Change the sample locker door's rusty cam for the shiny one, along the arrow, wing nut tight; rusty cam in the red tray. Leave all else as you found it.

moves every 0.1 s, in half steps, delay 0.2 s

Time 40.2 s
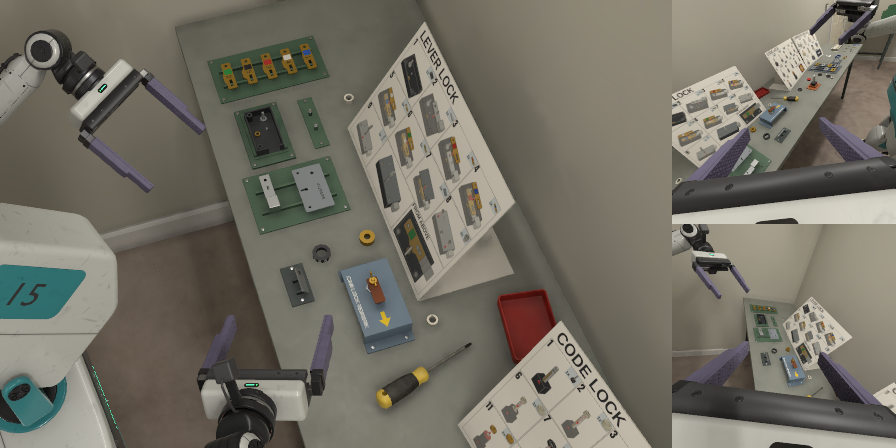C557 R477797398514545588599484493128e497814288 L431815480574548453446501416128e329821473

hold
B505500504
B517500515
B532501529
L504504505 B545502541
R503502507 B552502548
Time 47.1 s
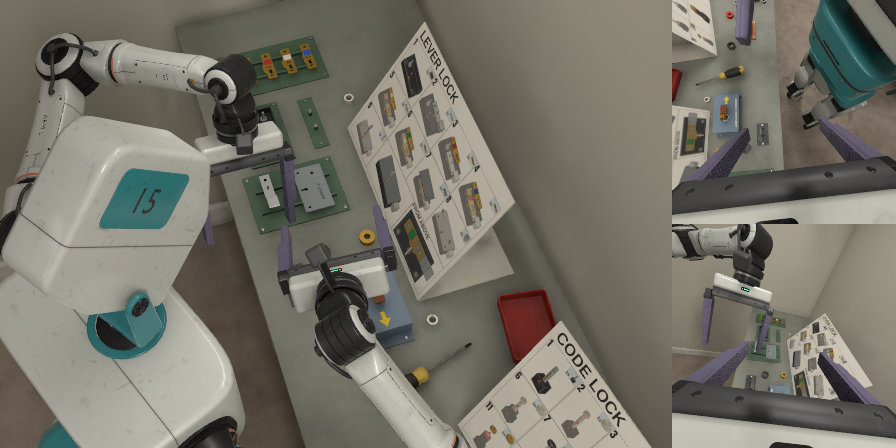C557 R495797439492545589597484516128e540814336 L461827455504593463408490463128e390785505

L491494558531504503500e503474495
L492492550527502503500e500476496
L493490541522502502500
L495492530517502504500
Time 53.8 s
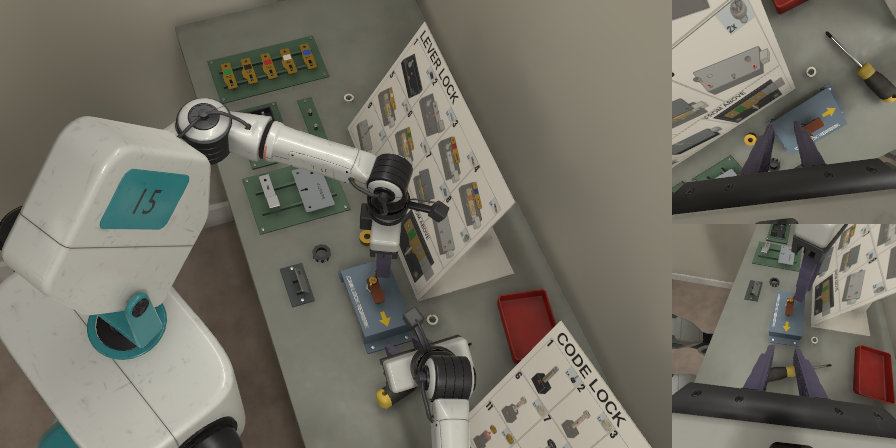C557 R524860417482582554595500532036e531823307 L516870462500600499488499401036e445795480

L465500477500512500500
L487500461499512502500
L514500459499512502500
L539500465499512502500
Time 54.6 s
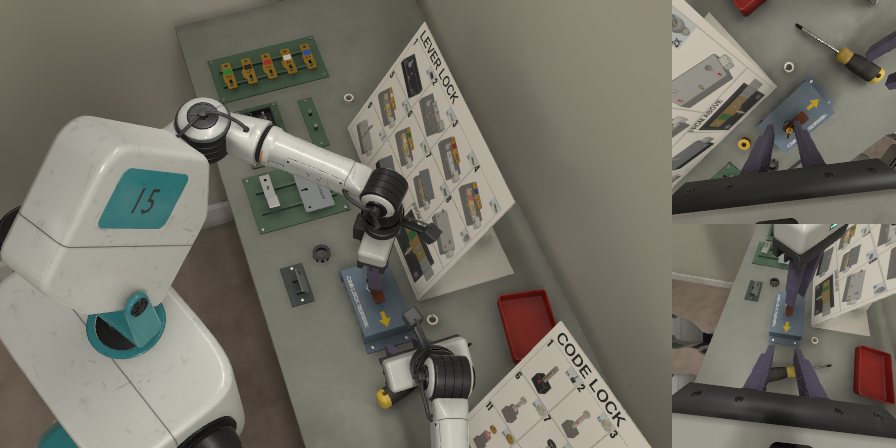C557 R524860417482582554595500532036e531823307 L516869455499600500470500405036e445794480

L496500540501510498500
L472500537501510498500
L455500526500512500500
L447500516502512501500
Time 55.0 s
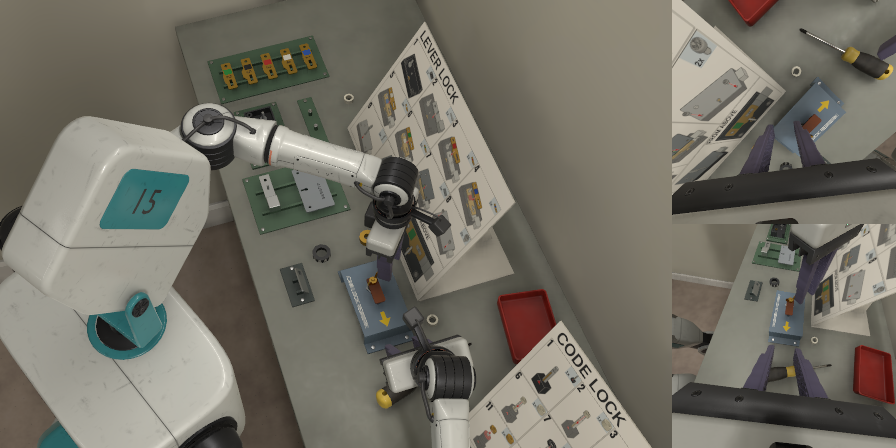C557 R524861416482582554595500532036e531823307 L519869461500600500462500407036e447795477

L460500489502512501500
L478498467500512500500
L504498457499512502500
L527500458499512502500
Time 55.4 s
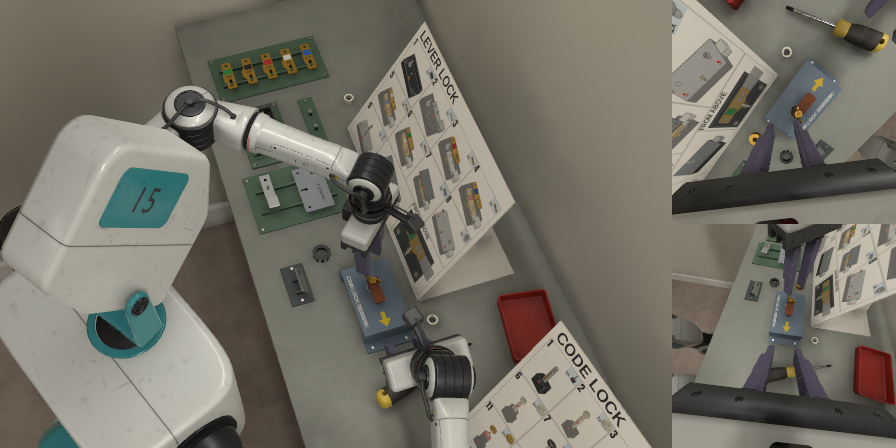C557 R524860417482582554595500532036e531823307 L510869462501600500454501411035e439794485

L547500464499512502500
L557498475498512499500
L546500503500512500500
L529500528500512500500
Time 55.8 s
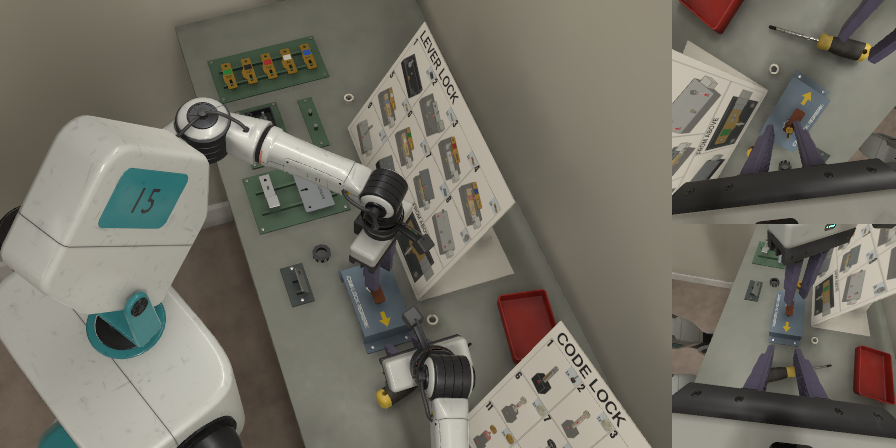C557 R524860417482582554595500532036e531823307 L516869454500600500446500416036e445794480

L506500539499512497500
R500500500 L482500543500512496500
L462500537501512498500
L453500529502510501500
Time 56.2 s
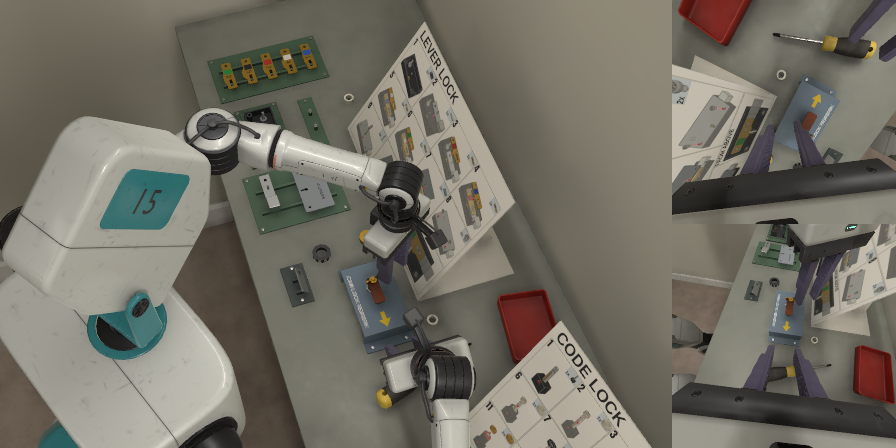C557 R524861416482582554595500532036e531823307 L520869459499600499439499421036e448795475

L460500500502512501500
L471500474502512501500e486488515
L493498460499512502500
L516498453499512502500
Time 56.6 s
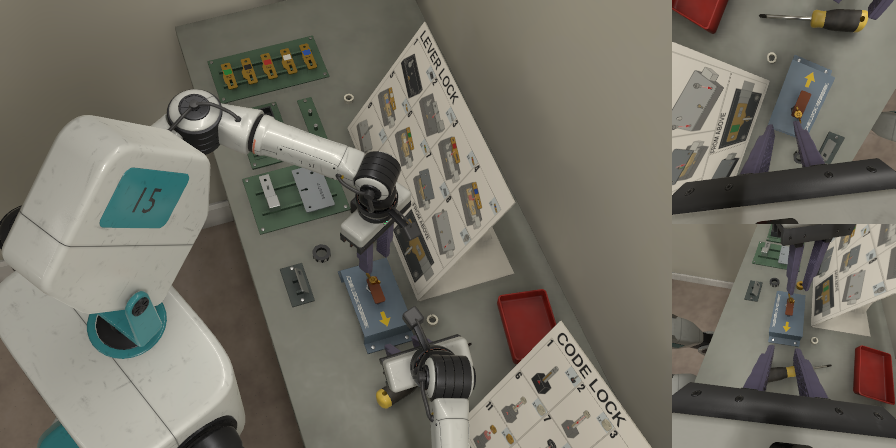C557 R524860417482582554595500532036e531823307 L512869462501600500432501427035e441794484

L536500454499512502500
L548500462498512499500
L545500489498512499500
L536498518499512497500
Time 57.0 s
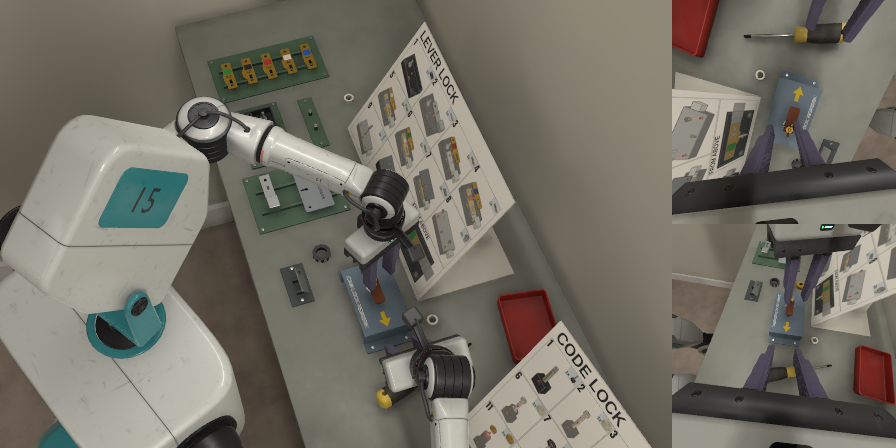C557 R524860416482582554595500532036e531823307 L516869453499600500425499433036e445794479

L516498539501510498500
L493500548501510498500
L473500547501512498500
L461500539503512499500
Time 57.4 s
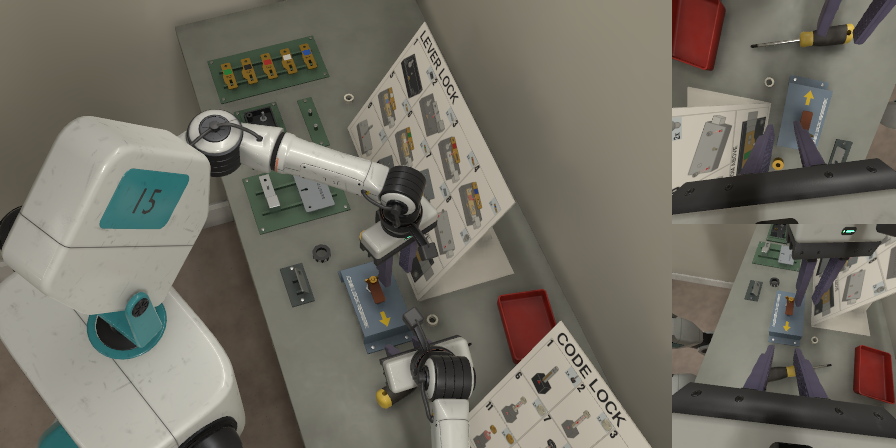C557 R524860416482582554595500532036e531823307 L522869457499600500420499440036e450794474

L460500510500512500500
L466500483499512502500
L482498462499512502500
L500500452499512502500
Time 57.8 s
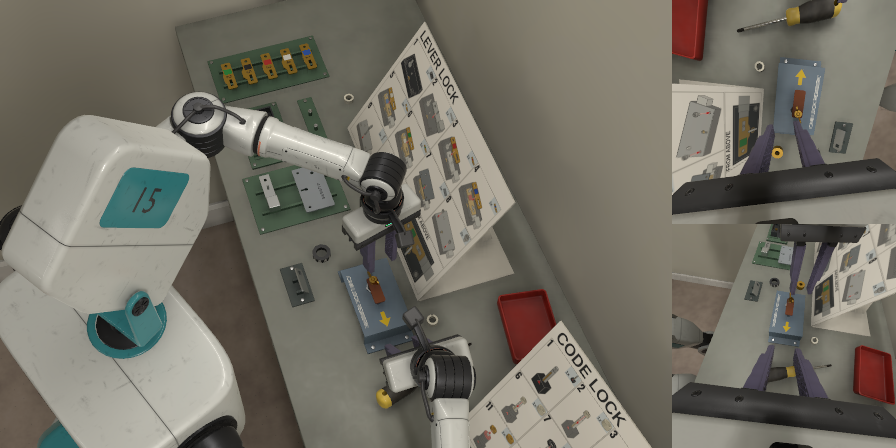C557 R524860417482582554595500532036e531823307 L514869462501600500415501447035e443794482

L507500464
hold
hold
hold
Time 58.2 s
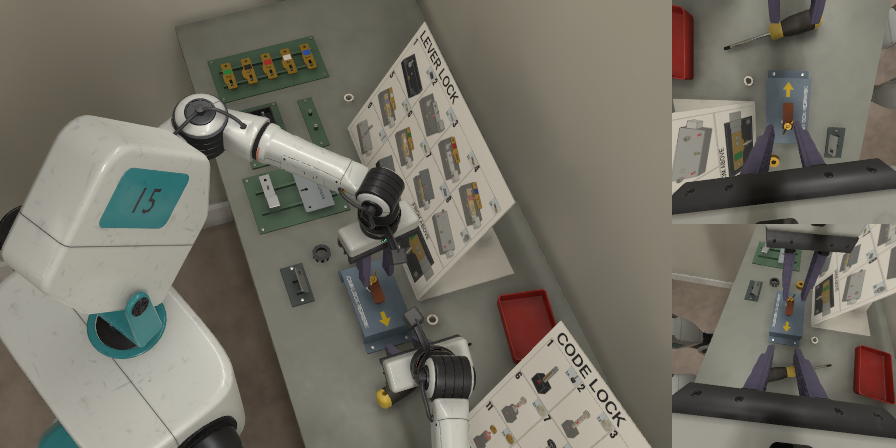C557 R524860416482582554595500532036e531823307 L514869455500600500412500453036e443794481

L497504498500548500500
L492508495500594500500
L492508497500604500500
L497508501500590500464
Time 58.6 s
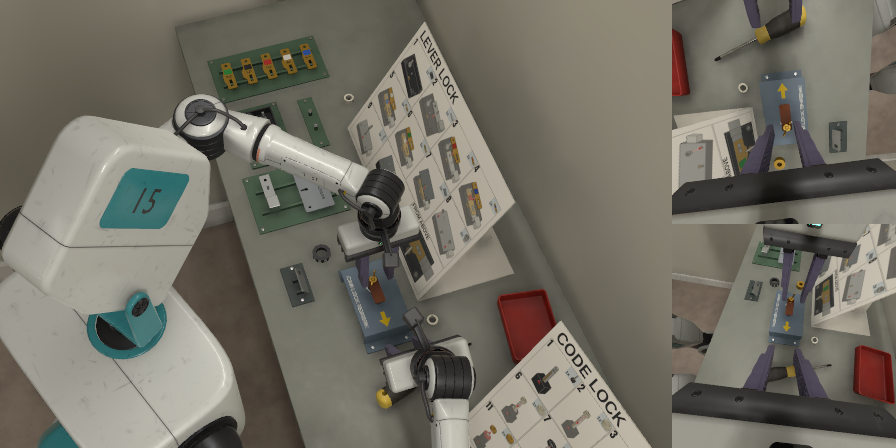C557 R524860416482582554595500532036e531823307 L513869454500600500403500476036e444794481

L500506500500554500500
L500502500500520500500
hold
hold
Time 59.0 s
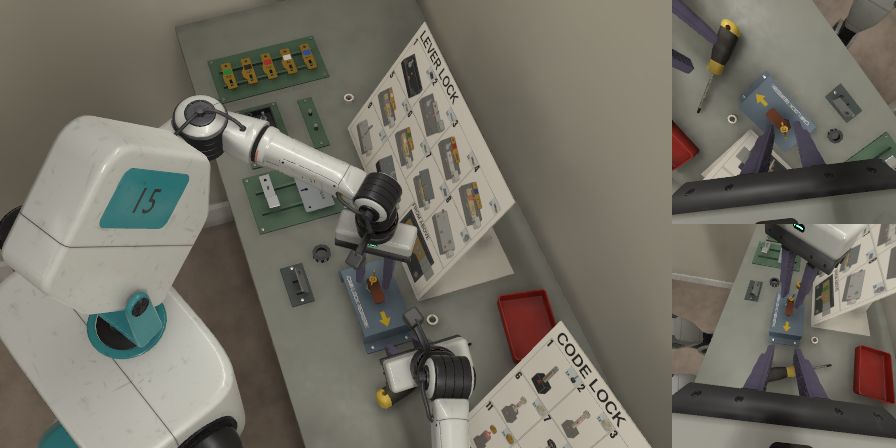C557 R524860416482582554595500532036e531823307 L512871454500600500404500529036e443795481

hold
hold
hold
L500500500500454500500
L500498500500408500500
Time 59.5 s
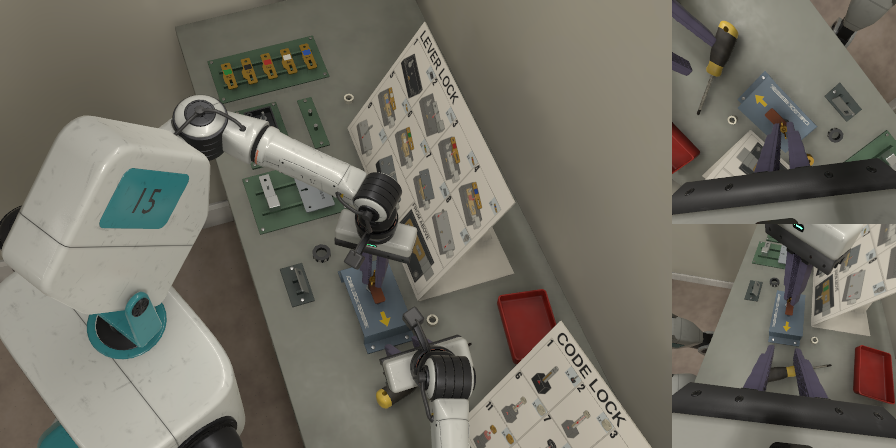C557 R524860416482582554595500532036e531823307 L512871454500600500404500530012e443795481

L501498498500394500500
L503498499500394500500
L503498499500392500500
L503498499500400500500
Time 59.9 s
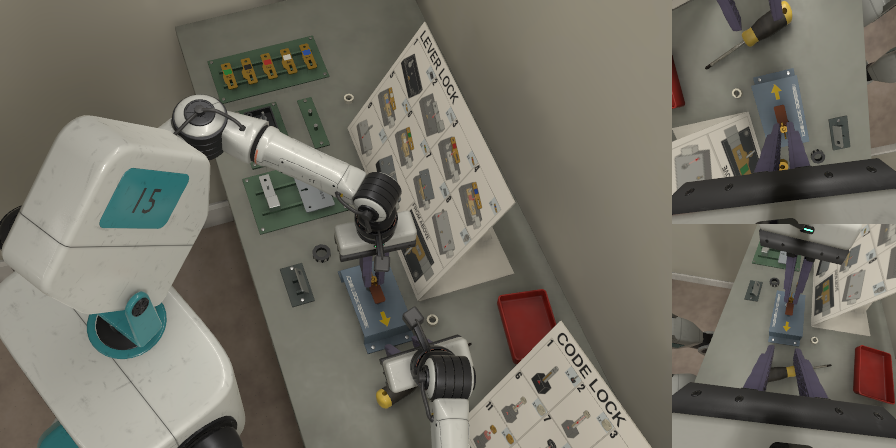C557 R524860417482582554595500532036e531823307 L512870454500600500406500467012e443795481

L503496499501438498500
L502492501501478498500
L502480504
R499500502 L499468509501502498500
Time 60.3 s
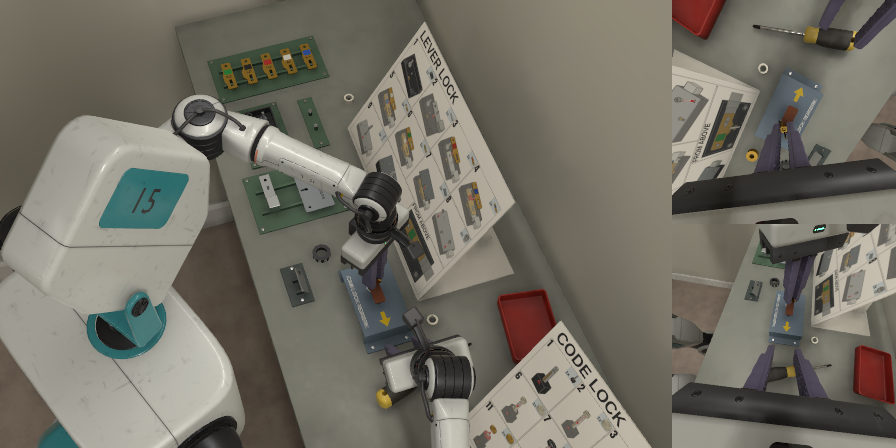C557 R524860416482582554595500532036e531823307 L512870454500600500440500420012e443795481

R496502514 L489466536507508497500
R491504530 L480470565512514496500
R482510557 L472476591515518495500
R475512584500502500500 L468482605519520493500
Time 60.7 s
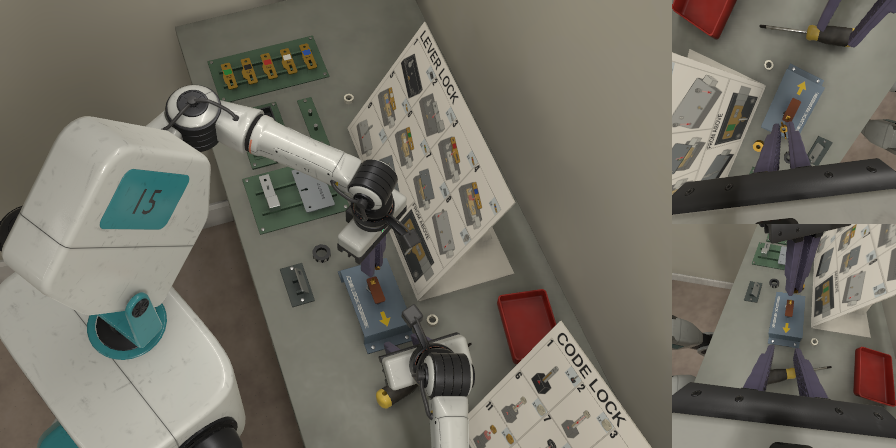C557 R523861418482582554595500532036e531823308 L511863459502600503437504423013e441791483

R471516598 L468486613520522491500
R470516595 L467488614520522491500e431484541
R475520579 L467488614520522491500e430482536
R481524559 L468490613522522492500
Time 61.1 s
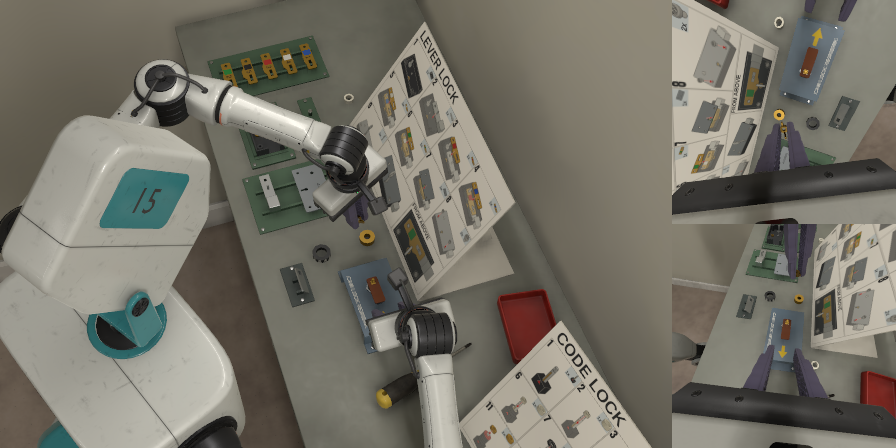C557 R517864437482582554595500531036e533830326 L504860482510598516426518435012e428787493

R487530539 L468492613522522492500
R493528526 L466494612520522491500
R496524517 L466494612520522491500
R496514509500500500464 L468496613520522491500
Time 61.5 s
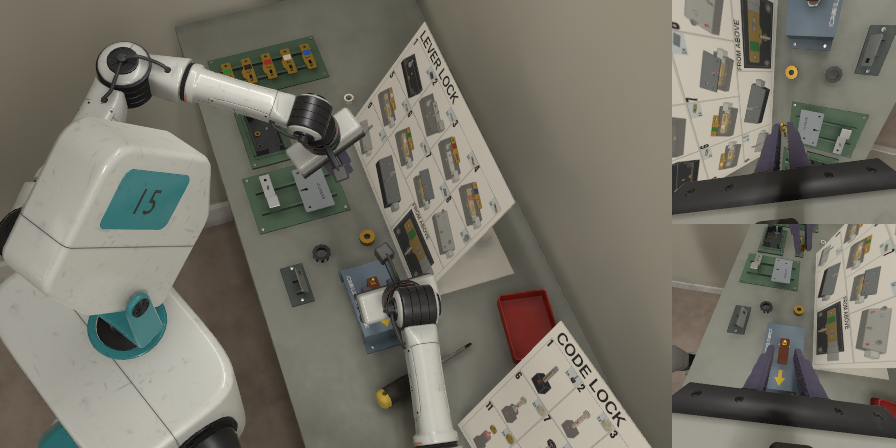C557 R514870448482582554595500531036e532834340 L498858507520594528418532452012e413785500

L469500611520520491500
R500502500 L470500602520520491500
L479500574516514494500
L488500545509508497500
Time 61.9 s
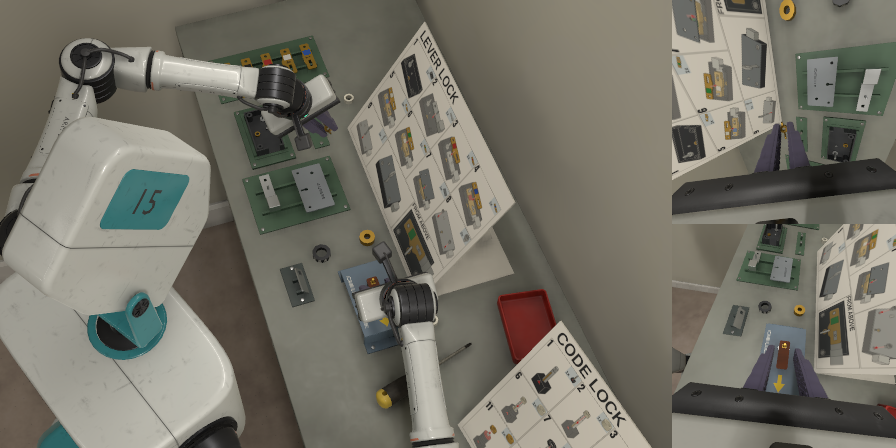C557 R513872450482582554595500531036e531836342 L491857532531587537414543471012e397787504

L494500520
hold
hold
hold
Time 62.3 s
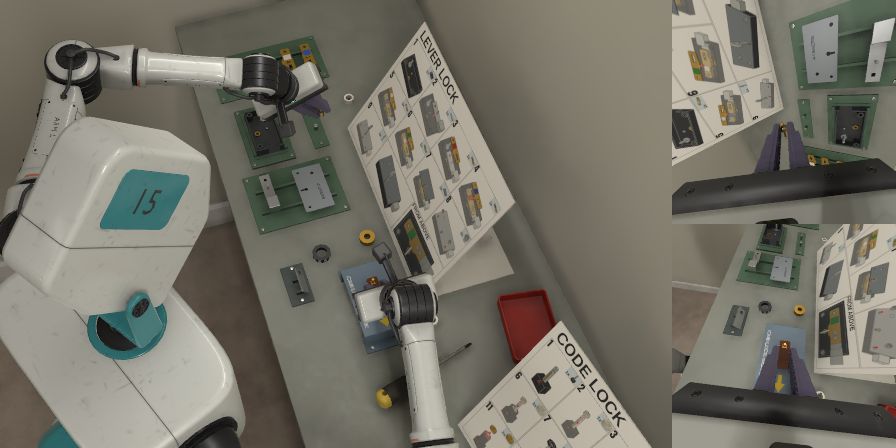C557 R513872450482582554595500531019e531836341 L488857540536584540414547479012e390789505

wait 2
R500496500
R500492500
R500480500
R504466500500504500500
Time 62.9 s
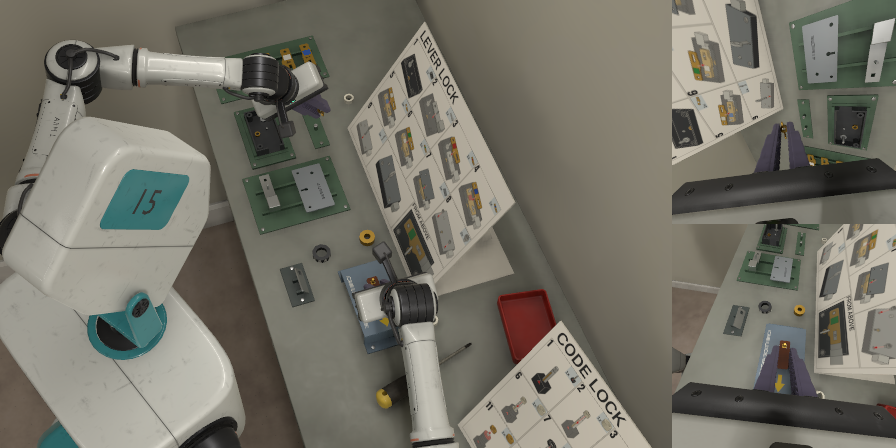C557 R513872450482582554595500531019e531836341 L488857540536584541414547479012e390789505

R518448497500512500500
R535432497500522500500
R559426493500536500500 L500498500500502500500
R582428491500550500500
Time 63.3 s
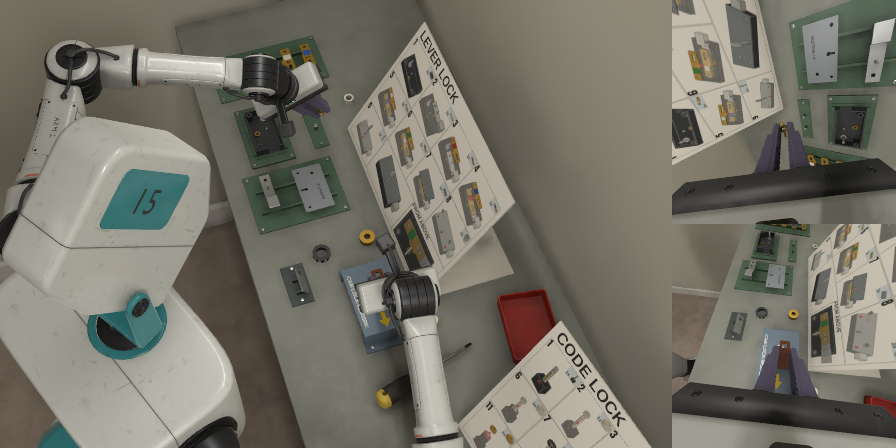C557 R516863450486582555597500525019e532833342 L488857540536584540414547479012e390789505

R596436488500560500500
R605448484500566500500 L502500501
R609470482501570498500
R609492482501570498500
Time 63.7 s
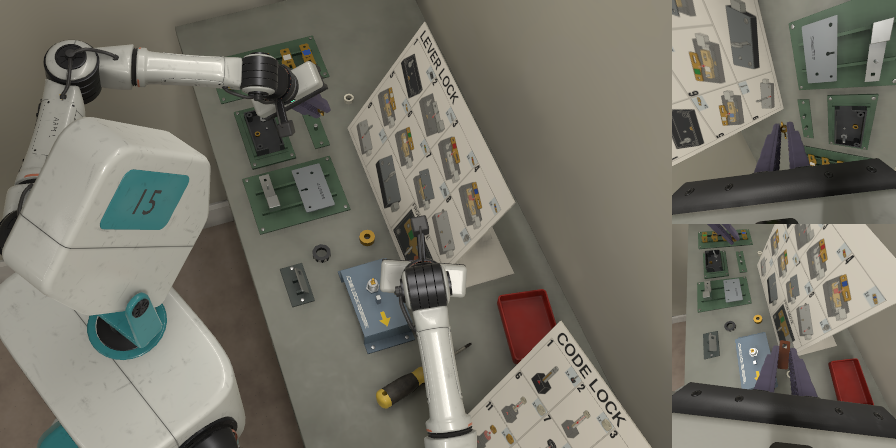C557 R534848448508582557599500486019e536826342 L488857540536584540414547480012e390789505

R607516481498570499500
R606536480498568499500
R598556480501564498500
R592572478501560498500
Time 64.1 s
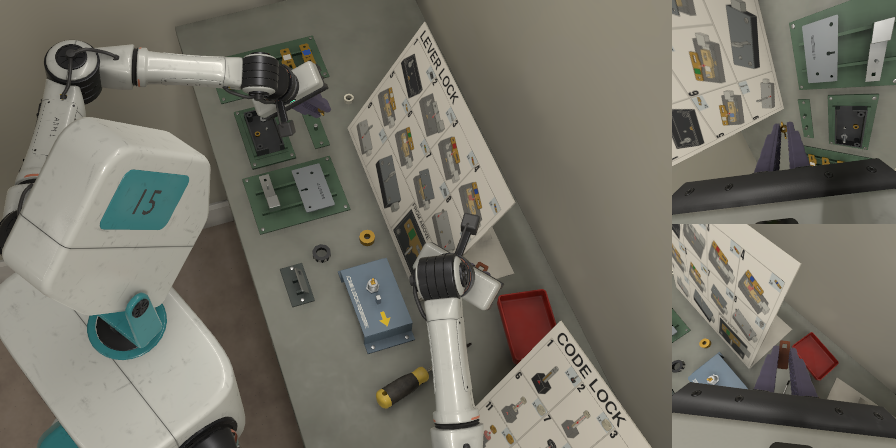C557 R558848443535582545578500438019e537824344 L489857540536584540414547480012e390789505

R581580481499556497500
R570580483498548499500
R548562488500532500500e495500516
R526540493501518498500e504486505
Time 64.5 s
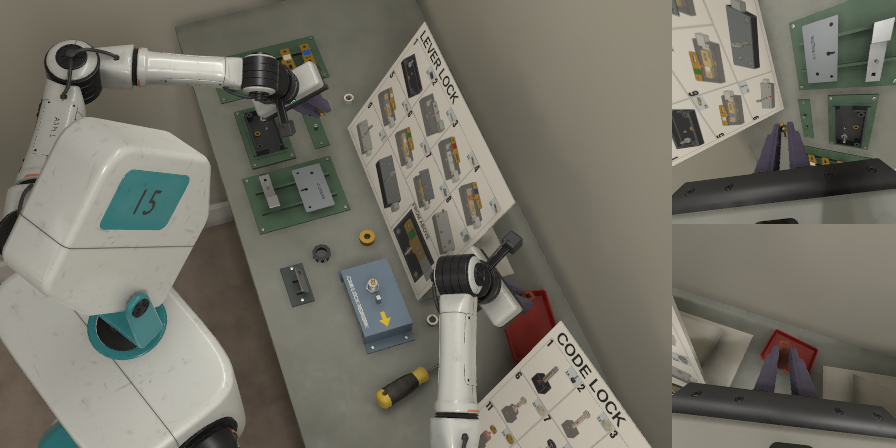C557 R577863438551582525544500410019e534827349 L489857540536584540414547480012e390789505

R512518496501508498500e504490500
R503506499500502500500
hold
hold
